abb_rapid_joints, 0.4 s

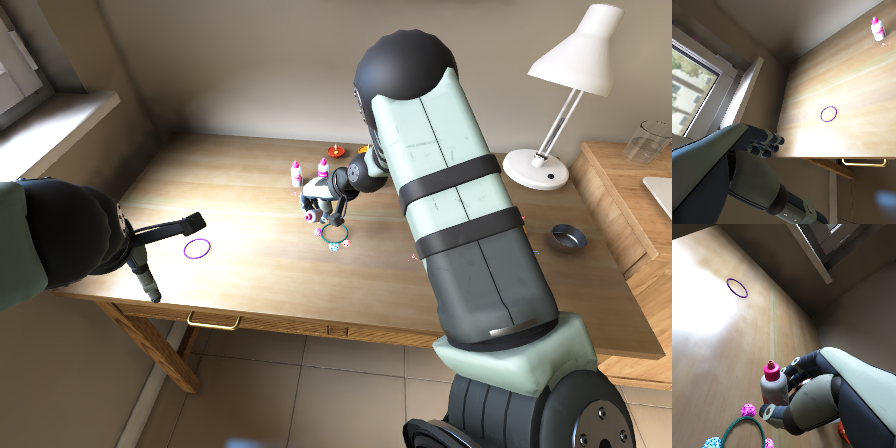R joints 128 11 -31 100 -42 9 -30, 553 -344 78, 10 1 -99, 96 27 10, 23, tips 13 21 104, 18 56 105, 3 57 105, -10 52 102. L joints 152 -4 49 105 43 -14 16, 488 -15 235, 0 0 -100, -100 0 0, 81, tips 13 10 103, 18 -89 104, 3 -89 105, -11 -90 102. Torso joints 633. Camera 116 -51 616, 53 -42 -74, -62 -78 0
T_ROB_R: MoveAbsJ [128.2,11.4,-31.3,99.6,-42.3,8.9,-30.4], vmax, fine, tool0;
T_ROB_R: g_MoveTo 22.7;
T_ROB_R: Set_thumb [13.1,21.4,104.3];
T_ROB_R: Set_index [17.8,56.3,105.2];
T_ROB_R: Set_middle [3.1,57.1,105.4];
T_ROB_R: Set_ring [-10.1,51.7,101.8];
T_ROB_L: MoveAbsJ [151.9,-4.3,49.2,105.3,43.5,-14.0,16.2], vmax, fine, tool0;
T_ROB_L: g_MoveTo 80.6;
T_ROB_L: Set_thumb [12.6,10.3,103.3];
T_ROB_L: Set_index [17.8,-89.0,104.3];
T_ROB_L: Set_middle [3.4,-89.5,105.3];
T_ROB_L: Set_ring [-10.6,-90.1,102.1];
Set_torso [633.4];

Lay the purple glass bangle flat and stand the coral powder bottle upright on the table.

T_ROB_R: MoveAbsJ [125.3,16.1,-24.0,91.2,-44.4,0.3,-16.8], vmax, fine, tool0;
T_ROB_R: g_MoveTo 7.6;
T_ROB_R: Set_thumb [13.5,32.2,101.6];
T_ROB_R: Set_index [17.5,49.8,103.5];
T_ROB_R: Set_middle [3.3,53.7,104.3];
T_ROB_R: Set_ring [-9.8,50.2,101.2];
